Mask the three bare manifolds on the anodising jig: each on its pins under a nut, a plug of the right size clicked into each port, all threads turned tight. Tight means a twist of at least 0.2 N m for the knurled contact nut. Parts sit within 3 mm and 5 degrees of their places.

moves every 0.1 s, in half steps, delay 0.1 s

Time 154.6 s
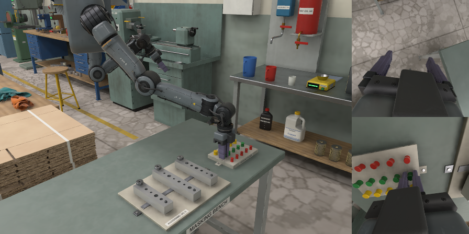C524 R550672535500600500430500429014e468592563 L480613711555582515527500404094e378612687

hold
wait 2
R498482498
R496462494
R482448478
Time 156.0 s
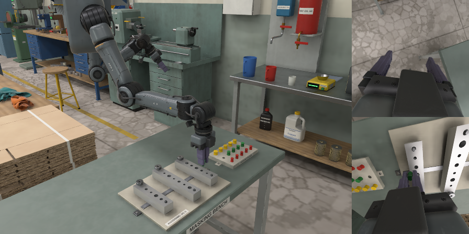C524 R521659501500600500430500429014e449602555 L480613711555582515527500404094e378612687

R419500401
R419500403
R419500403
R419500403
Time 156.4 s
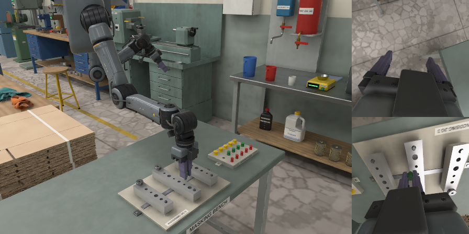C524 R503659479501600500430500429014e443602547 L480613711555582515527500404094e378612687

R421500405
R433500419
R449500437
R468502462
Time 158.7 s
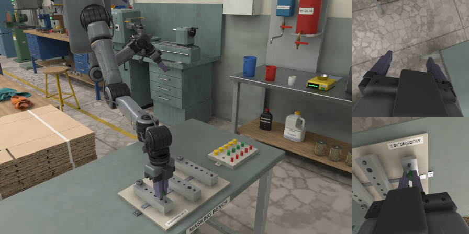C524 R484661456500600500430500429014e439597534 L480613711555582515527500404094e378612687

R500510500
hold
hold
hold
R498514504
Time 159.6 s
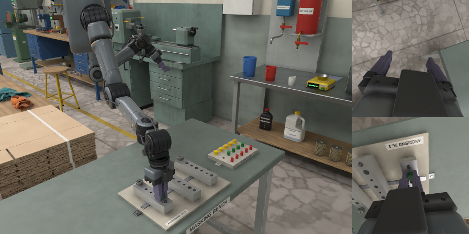C524 R484664456501600499430500429014e439597535 L481613711555582515527500404094e378611687

R492542520
R498520510
R502500502
R504496498
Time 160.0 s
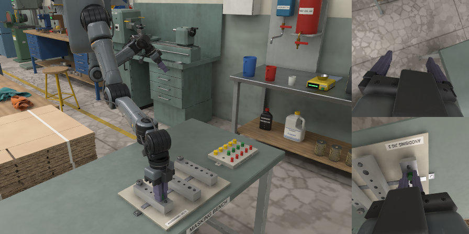C524 R484664456501600499430500429014e439597535 L481613710555582515527500404094e378612687

hold
hold
hold
R502498500500500500511
R500500500
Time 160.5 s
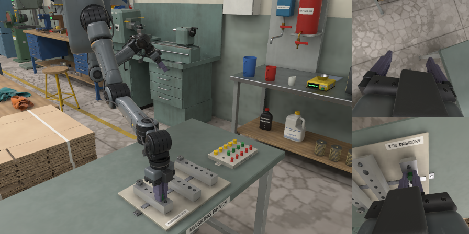C524 R484664456500600500430500429014e439596534 L480613711555582515527500404094e378612687

hold
hold
hold
hold
hold
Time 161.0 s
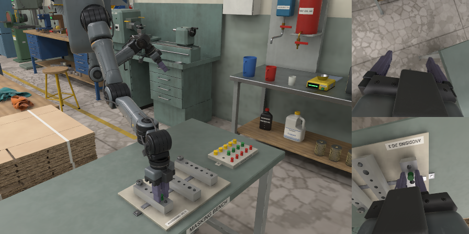C524 R484664456500600500430500429025e439596534 L480613711555582515527500404094e378612687

R500488500
R500476502
R504476506
R512482516500500500503
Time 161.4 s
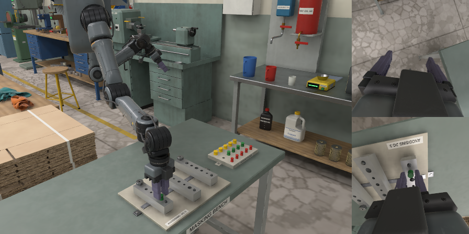C524 R484661456500600500430500429025e439597534 L480613711555582515527500404094e378612687

R530490542
R547498569500498500500
R559502591502496500500
R567500601
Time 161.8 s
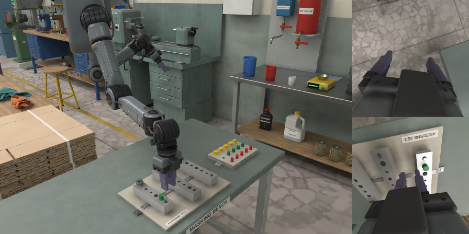C524 R492659467500600500431500428028e439600540 L480613711555582515527500404094e378612687

R569500603500498500500
R569502603500496500500
R567502601500496500500
R569500601500496500500
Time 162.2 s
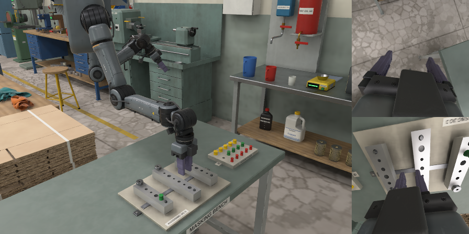C524 R507659490500600500432500426028e441604551 L480613711555582515527500404094e378612687

R569498603
R569500603502496500500
R569502603
R569500601
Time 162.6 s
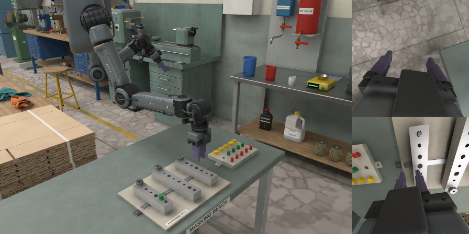C524 R522659513500600500434500425028e444605558 L480613711555582515527500404094e378612687

R567500601500498500500
R565500597500496498500
R555508583
R541518562
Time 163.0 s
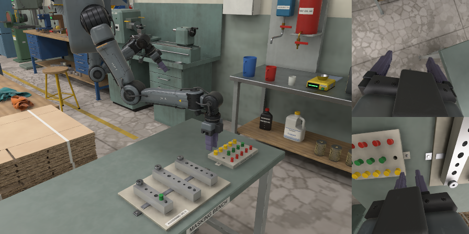C524 R537659535500600499436500423028e451603564 L481613711555582515527500404094e378612687

R526528536
R512532516
R504524506
R500514500
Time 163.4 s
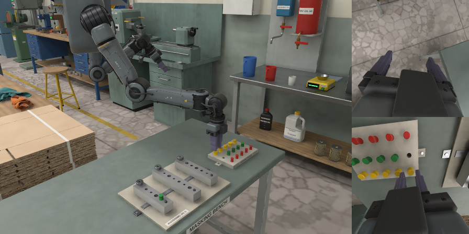C524 R542665543500600500436500423028e456601567 L480613711555582515527500404094e378612687

hold
hold
hold
R498516500
R498530498
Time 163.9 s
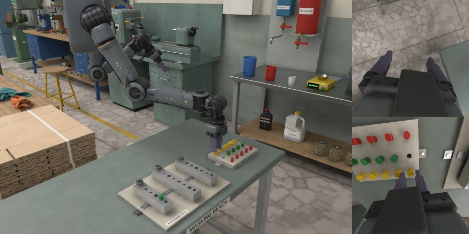C524 R542666542500600500436500423028e456601568 L480613711555582515527500404094e378612687

R500526498
R500516500
hold
R500502500
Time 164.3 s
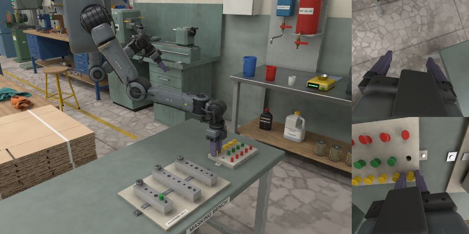C524 R542672542500600500436500423028e457601568 L481613711555582515527500404094e378612687

R500500500500500502472
hold
hold
hold
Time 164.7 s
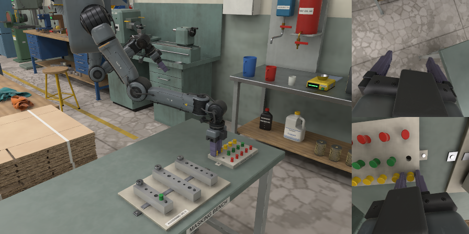C524 R542672542499600500436499423028e457600568 L481613711555582515527500404094e378612687

hold
hold
hold
hold
R500482498
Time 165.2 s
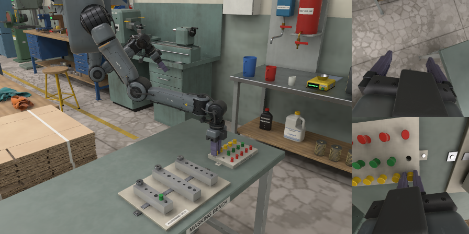C524 R542672542499600500436499423017e457600568 L480613711555582515527500404094e378612687

R496462494
R482448476
R464446456
R445462429502502500500
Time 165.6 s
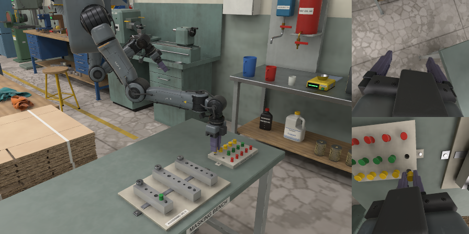C524 R540664540500600500436500423017e454602566 L481613711555582515527500404094e378612687

R431484409502504500500
R423496401500504500500
R423500399
R423502399498504502500
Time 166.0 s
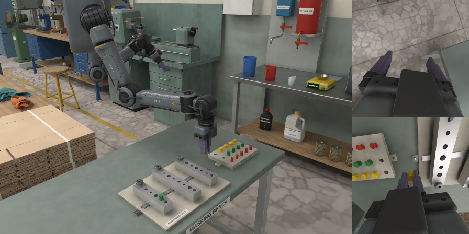C524 R526659521500600501434501425017e445605562 L480613711555582515527500404094e378612687

R423500397
R423500397500504500500
R421500399500504500500
R421500399500504500500
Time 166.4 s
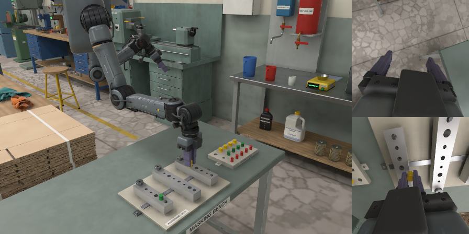C524 R509659499500600500432500427017e439606557 L480613711555582515527500404094e378612687

R423500399
R425500399498504502500
R427500403
R435500417
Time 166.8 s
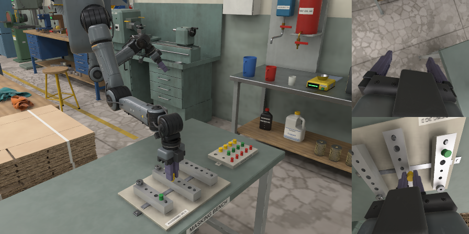C524 R491659476500600501430500428017e437604548 L480613711555582515527500404094e378612687

R449500435
R470500462
R486502482
R496506494
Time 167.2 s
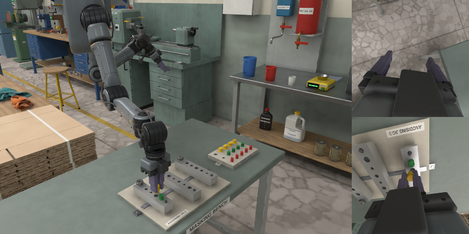C524 R480659461500600500430500429017e435601540 L480613711555582515527500404094e378612687

R500506500
R500504500
hold
hold
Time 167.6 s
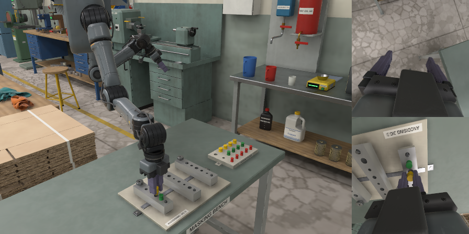C524 R479660461499600500430500429017e435601540 L480613711555582515527500404094e378612687

hold
R500502500
R500508500500500498500
R500510498
R500510500
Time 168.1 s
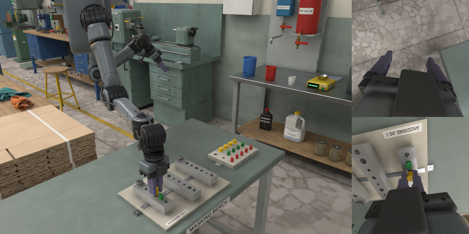C524 R479661460500600500430500429017e435601540 L481613711555582515527500404094e378612687

R500508500
hold
hold
hold
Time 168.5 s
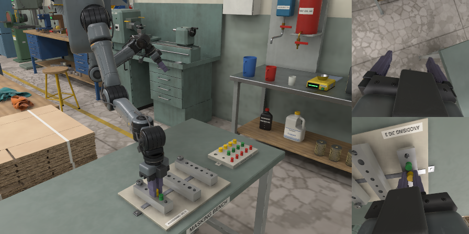C524 R479663460500600500430500429017e435601540 L480613711555582515527500404094e378612687

R498512502
R496524506
R494532512
R490542520
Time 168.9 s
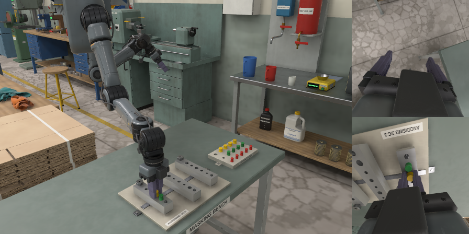C524 R479664460501600499430500429017e435601540 L481613711555582515527500404094e378612687

R488544522
R490538520
R494520510
R500500500
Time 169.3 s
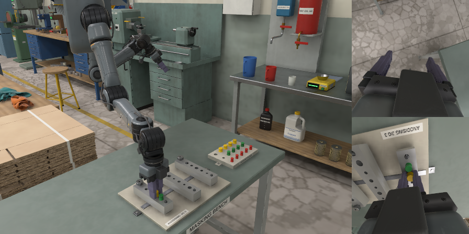C524 R479664460501600499430500429017e435602541 L481613710555582515527500404094e378611687

R500494498
hold
hold
hold
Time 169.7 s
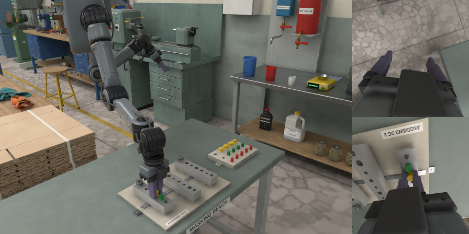C524 R479664460500600500430500429017e435601540 L480613711555582515527500404094e378612686

hold
R500496500502502500511
R500500500
hold
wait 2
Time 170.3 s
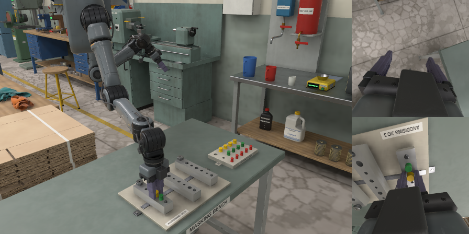C524 R479664460500600500429500429028e436601540 L480613711555582515527500404094e378612687

hold
hold
hold
R500488500
R500474500
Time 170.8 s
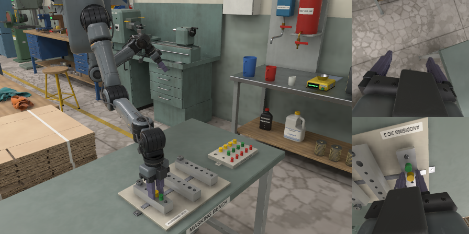C524 R479664460500600500429501429028e436601540 L480613711555582515527500404094e378612687

R500474500
R500480502
hold
R500498500
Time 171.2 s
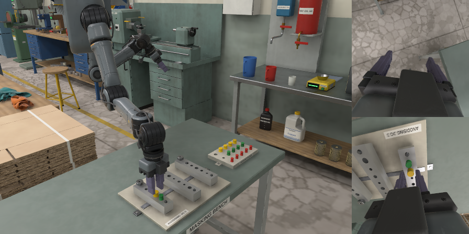C524 R479659460500600500429500429028e435601540 L480613711555582515527500404094e378612687

hold
hold
B504501503
B514506511
B528513522
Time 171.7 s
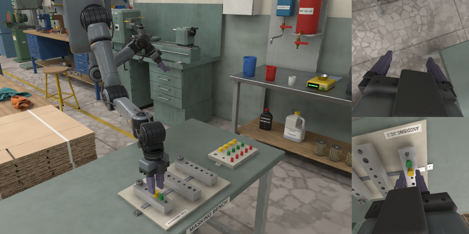C524 R480659461500600500429500429028e436601540 L480613711555582515527500404094e379612687

B540518531
B547522536
B548522537
B544520534
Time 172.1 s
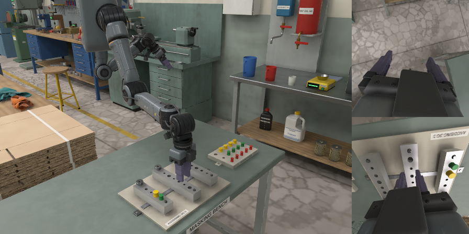C524 R508659481500600501436501423028e458601557 L487613731553582520535500406094e387612698

B535516527
B522510518
hold
hold
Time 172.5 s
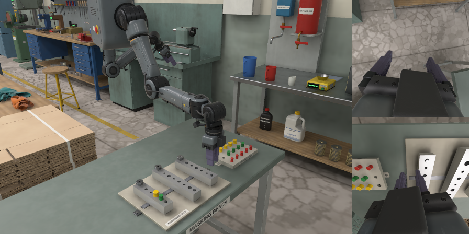C524 R535659505500600501443501418028e477601574 L492613751552582525543500410094e395612708

hold
hold
hold
hold
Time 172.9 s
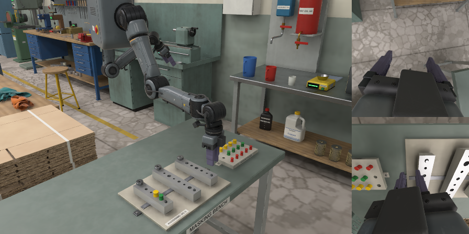C524 R534659503500600500443500418028e477601574 L491613750551582525543500410094e395612708

hold
hold
R502500502
R506500506500502500500
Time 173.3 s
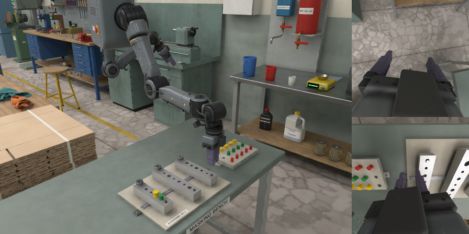C524 R534659503500600500443501418028e477601574 L491613750551582525543500410094e395612708

R514500514500506500494
R536500534500510500500
R559500557500516500500
R575500571500518500500
